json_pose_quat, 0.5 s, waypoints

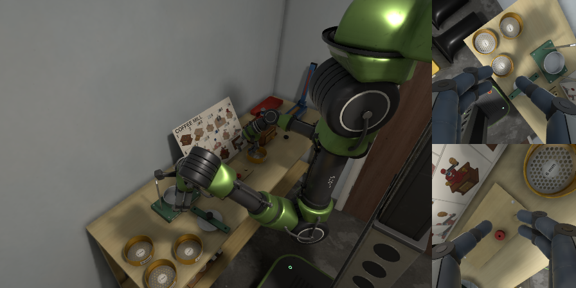R 534 -153 923, 22 2 -97, -70 -69 -18, 33, tips 0 -24 145, 12 25 146, -12 26 146. L 401 396 1157, 26 15 -95, 75 -65 10, 30, tips 0 24 146, 12 -23 147, -12 -23 147. Base. Camera -14 707 1765, 51 -59 -62, -76 -65 -1
{"right": {"position": [0.534, -0.153, 0.923], "rotation": [0.054, -0.914, 0.390, -0.099], "gripper": 0.033, "thumb": [0.000, -0.024, 0.145], "index": [0.012, 0.025, 0.146], "middle": [-0.012, 0.026, 0.146]}, "left": {"position": [0.401, 0.396, 1.157], "rotation": [0.012, -0.896, -0.418, -0.150], "gripper": 0.030, "thumb": [0.000, 0.024, 0.146], "index": [0.012, -0.023, 0.147], "middle": [-0.012, -0.023, 0.147]}, "base": [0.000, 0.000, 0.000]}

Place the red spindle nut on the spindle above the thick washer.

{"right": {"position": [0.512, -0.073, 0.871], "rotation": [0.001, -0.924, 0.382, -0.002], "gripper": 0.035, "thumb": [0.000, -0.027, 0.146], "index": [0.012, 0.026, 0.147], "middle": [-0.012, 0.026, 0.147]}, "left": {"thumb": [0.000, 0.025, 0.146], "index": [0.012, -0.023, 0.146]}}
